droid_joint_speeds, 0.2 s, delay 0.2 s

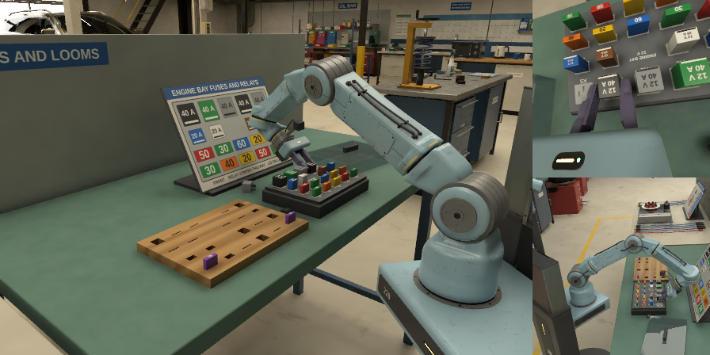R joints 53 54 -17 70 -54 137 -71, 266 -447 64, -52 59 -61, 75 66 0, 30. Torso joints 480. Base. Camera 576 676 429, -16 -93 -33, -99 17 0

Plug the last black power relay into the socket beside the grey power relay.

[-0.01, -0.01, 0.00, -0.03, -0.05, 0.08, -0.05, 0.42, 0.000, 0.000, 0.000, 0.00]
